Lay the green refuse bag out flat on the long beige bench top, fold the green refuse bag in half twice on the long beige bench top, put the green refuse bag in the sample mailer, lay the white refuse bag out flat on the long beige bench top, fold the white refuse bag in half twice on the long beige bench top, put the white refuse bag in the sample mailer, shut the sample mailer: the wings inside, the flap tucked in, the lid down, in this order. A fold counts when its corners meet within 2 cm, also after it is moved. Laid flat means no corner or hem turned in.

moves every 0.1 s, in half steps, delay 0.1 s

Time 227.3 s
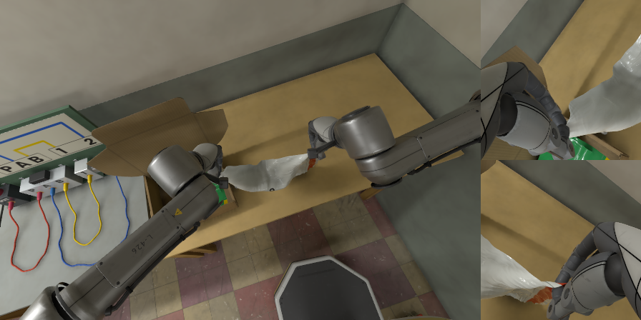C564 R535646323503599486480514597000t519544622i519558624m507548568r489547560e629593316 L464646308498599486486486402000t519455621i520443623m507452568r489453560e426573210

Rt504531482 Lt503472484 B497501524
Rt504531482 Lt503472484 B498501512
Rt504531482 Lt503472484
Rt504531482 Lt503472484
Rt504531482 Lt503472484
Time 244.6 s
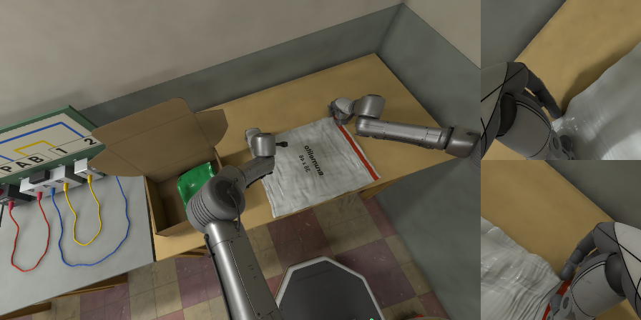C564 R582721400500600501465499594009t517534622i518571623m507547580r489543571e651646312 L491721371484599498525502403011t517467622i517426623m506453580r489457572e473620280

R503504488t501504501i500496501 L502508486t500496501
R503504490t500504501i500496501 L502508486t500497501i500504501
R503506490t501505500i501495500 L501508488t500497501i500504501
Rt501505500i501495500 Lt500497501
Rt501505500i501495500 Lt501496501i501504501
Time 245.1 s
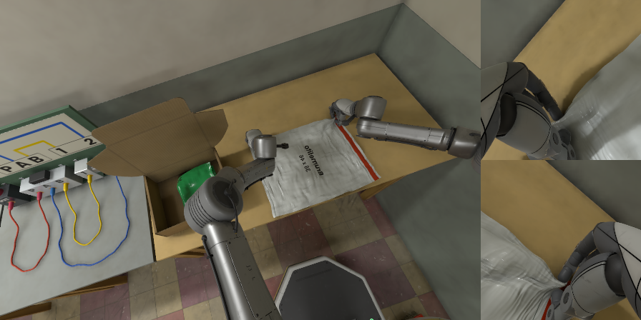C564 R583721398500600501465499594002t518539623i518567624m507547580r489543571e652646312 L491721369484599498525502403003t518461622i518430623m507453580r489457572e471619280

Rt501505500i500496500 Lt501496500i501504500
Rt501504500i500496500 Lt501496500i501505500
Rt501505500i500496500 Lt501496500
Rt501505498i501496498 Lt501496501i500504501
Rt502517492i503484492m500500497r500500498 Li500504501
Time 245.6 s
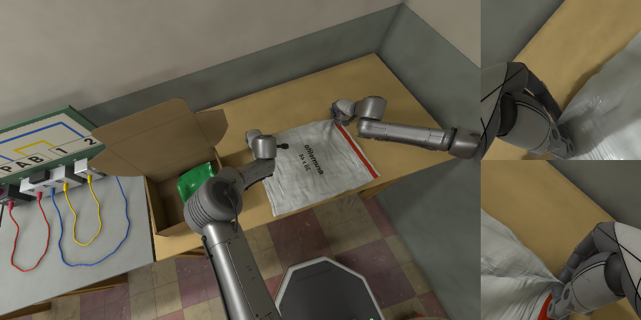C564 R583721398500600501465499594000t519545623i519562624m507547580r489543571e653646312 L491721369484599498525502403000t519454622i519435623m507453580r489457572e471619280

Rt503527484i505474483r500500497 Lt500497501
Rt504530482i506471480m500500496r500500497 Li500505500
Rt504529482m500500497r500500497 L500510494t500500499i500503500
R499504496t504529483m500500497r500500497 Lt501489495i502511495m500500499r500500498
Rt504529483i506472481m500500497r500500497 Lt503478488i505521488m500500497r500500497
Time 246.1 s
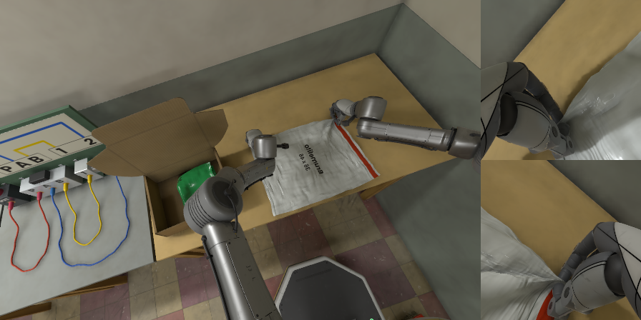C564 R583721398500600501465499594000t519547621i519561623m507547576r489543567e652647312 L491720369485599498525502403000t519452623i519436624m507453580r489457572e471619280

Rt504529483i506472482m500500497r500501497 Lt504469481i506529481m500500496r500500497
Rt504529483m500500497r500501497 Lt504470481r500500497
Rt504529483m500500497r500501497 Lt504470482m500500497r500500497
Rt504529483m500500497 Lt504471482m500500497r500500497
Rt504529483m500501497r500501498 Lt504471482m500500497r500500497
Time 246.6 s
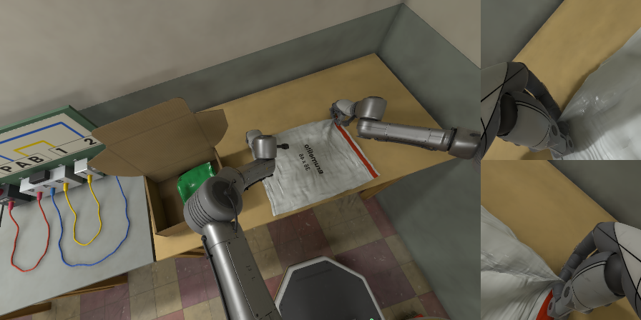C564 R583721398500600501465499594000t519547621i519561622m507547571r489545562e653647312 L492721369485599497525501403000t519451621i519437623m507453576r489457567e471619280

Rt504529483 Lt504471482m500500497r500499497
Rt504529483r500502499 Lt504471482m500500497r500499497
Rt504529483 Lt504471482m500500497r500499497
Rt504529483 Lt504471482m500499497r500499498
Rt504529483 Lt504471482
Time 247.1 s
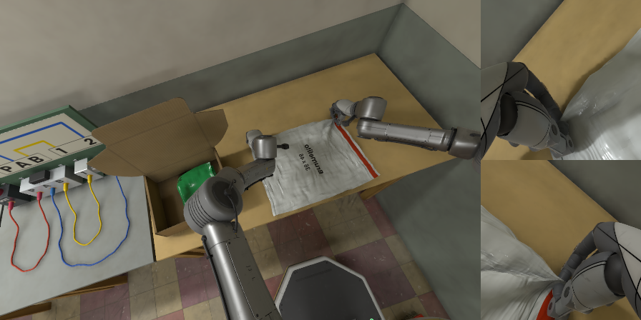C564 R583721398500600501465499594000t519547621i519561622m507548568r489547560e653647312 L491721369484599497525501403000t519451621i519437622m507453570r489456562e471619280

Rt504529483 Lt504471482m500499498r500498499
Rt504529483 Lt504471482m500499499
Rt504529483 Lt504470482i506528482
Rt504529483 Lt504470482
R499500496500500500500t504529483 L499504496t504471482
R503490490504496501500t504529483 L499496489506502495500t504471482
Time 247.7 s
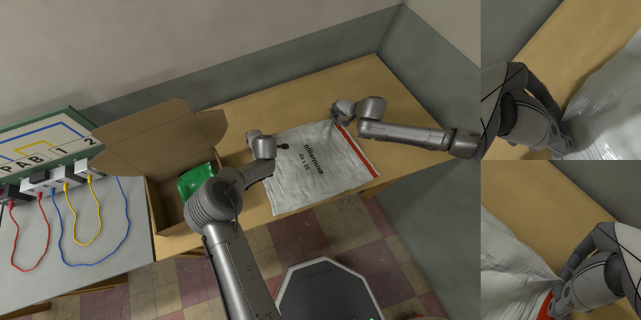C564 R583721398500600501465499594000t519547621i519561622m507548568r489547560e653647312 L491721369485599497525501403000t519451621i519437622m507452568r489453560e471619280

R504478485509492505500t504529483 L501482482511506491500t504471482
R510456474515488506500t504530483 L501460469518510489500t504471482
R513442462519488508500t504530483 L502444457525510486500t504470482
R518436451522490511500t504530483 L506436443528508489500t504470482e420494447
R521434442525492514500t504530483 L510432436529506494500t504470481e430490448
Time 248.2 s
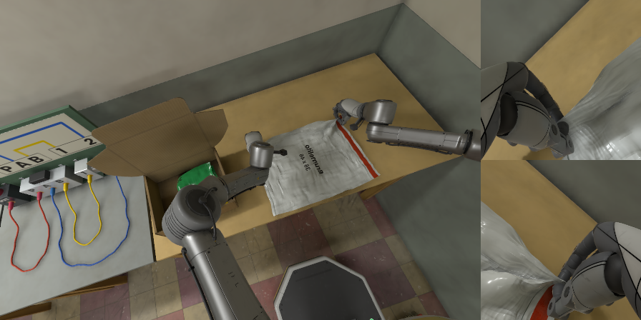C564 R585714394495599511458488590000t519546622i519561623m507548568r489547560e664646308 L492714364492599510520512403000t519451622i519437623m507451568r489453560e458617272

R525434434527496514500t504530482 L514432429532504499500t504470481e440494449
R529436429529498515500t504530482 L516434423532502503500t504470481e447500453
R528446425528500517500t504530482e538518461 L519444420532500505500t504470481e459510461
R526456426528500517500t504530482e559540428 L519456422532500505500t504470481e470518468
R522470438525498514500t504530482 L515472436526500503500t504470481e481524480
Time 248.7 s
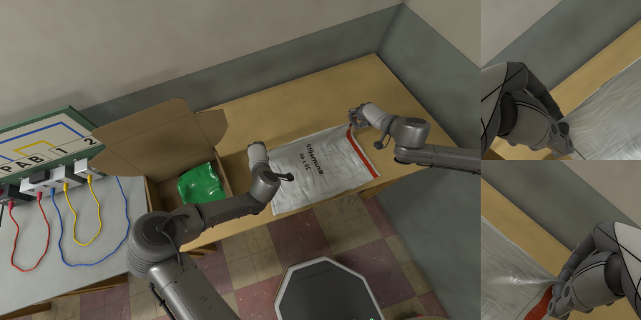C564 R591697377483592535459461582000t519546622i519561623m507548568r489547560e685649293 L497697346492592538517539410000t519451622i519437622m507451568r489453560e442616259

R520484454518500509500t504530482 L510482451520500504500t504470481
R509492476511500505500t504530482 L504490472512500501500t504470481
R502498492503500503500t504530482 Lt504470481
Rt504530482 Lt504470481
Rt504530482 Lt504471481
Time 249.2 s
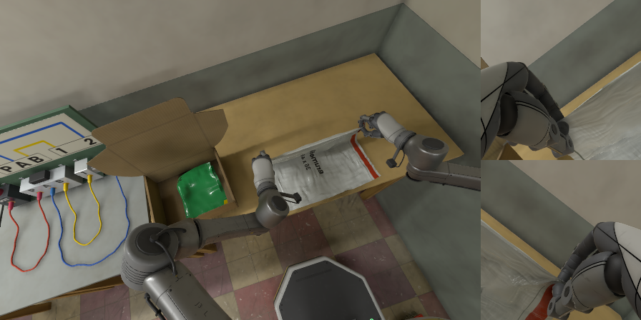C564 R594692368476585548462447576000t519546622i519561623m507548568r489547560e693657281 L499692336491585552516553417000t520450622i519438622m507451568r489453560e439620255

Rt504530482 Lt503475485i505524486m500500499r500500499
Rt504530482 Lt502480489i504519490m500499498r500499498
Rt504530482 Lt502486493i503514494
R501498498t504530482 Lt501486493i502513494r499500500
Rt504530482 Lt501486493m500500501r500500501
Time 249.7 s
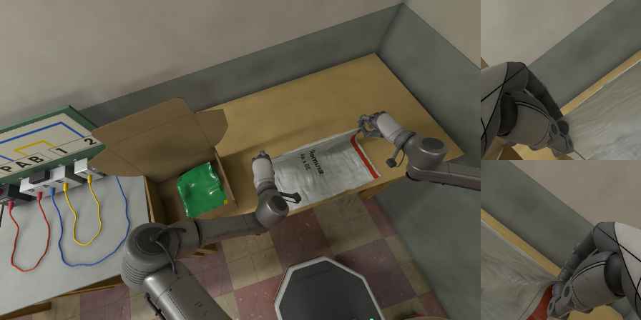C564 R594692368476585547462447576000t519546622i519561623m507548568r489547560e693657281 L499692337490585552516553417000t520450622i519437623m507451566r489453559e439620255

Rt504530482 Lt501486493
Rt504530482 Lt502484492i503515493
Rt504530482 Lt502481490i504518491m500501501r500501501
R501502496504500501500t504530482 L500504494504500501500t503477487i505522487
R503514490509500505500t504530482 L504516487510500503500t503475484i505524485
R504528485518500509500t504530482 L509530478518500503500t504472482i506526483e509548505
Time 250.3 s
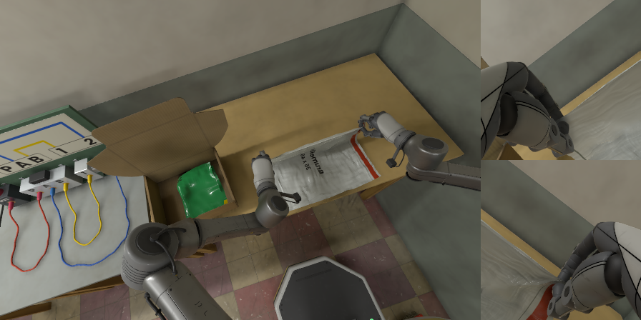C564 R594692368476584548462446575000t519546622i519561623m507548568r489547560e693658280 L499692336490584553516554417000t519451622i519438623m507451567r489453560e439620255

R506540481527502514500t504530482 L511544468527500506500t504471481i506527481e513570504
R507550475531502515500t504530482 L515552463534502506500t504471481i506527482e520588502
R506550473532500518500t504530482 L516556461536502506500t504471481e523594498
R506550471531500515500t504530482 L516552461532502505500t504471481e526588497
R513548470522502511500t504530482 L514542460524502503500t504471481e522568496
